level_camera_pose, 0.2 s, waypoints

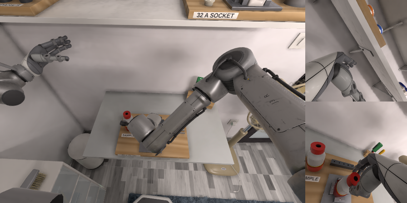R -7 638 345, -1 100 0, 45 0 89, 38, tips 14 22 134, 26 76 136, 7 77 135, -11 46 60. L -332 276 491, 94 -10 33, 33 3 -94, 104, tips 9 10 133, 25 -112 135, 7 -113 135, -11 -113 131. Camera 817, 0 77 64, 100 0 0
R498660336499600500545500589038t500500500i500500500m500500500r500500500 L417569373594490533533503406104t500500500i500500500m500500500r500500500

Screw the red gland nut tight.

R498659336500600500527500596041t500499500i500502500m500502500
